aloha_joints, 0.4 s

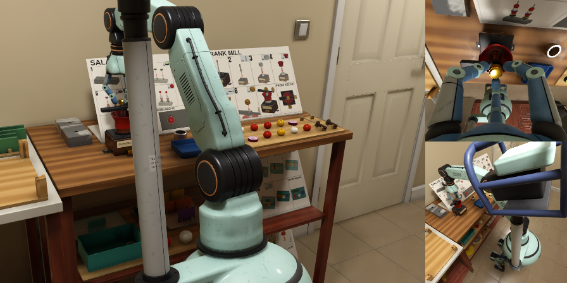R joints -4 23 66 -1 80 121, 548 37 172, 0 -1 -100, -45 -89 1, 31, tips 0 -24 147, 20 12 146, -20 11 146. Torso joints 192. Base. Camera -824 518 600, 80 -48 -37, -50 -86 4
[-0.075, 0.406, 1.156, -0.025, 1.396, 2.120, 0.22, 0.000, -0.024, 0.147, 0.020, 0.012, 0.146, -0.020, 0.011, 0.146, 0.192, 0.000, 0.000, 0.000]

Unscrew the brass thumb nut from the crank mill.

[-0.072, 0.405, 1.157, -0.018, 1.395, 2.896, 0.16, 0.000, -0.018, 0.146, 0.016, 0.010, 0.146, -0.016, 0.009, 0.146, 0.192, 0.000, 0.000, 0.000]
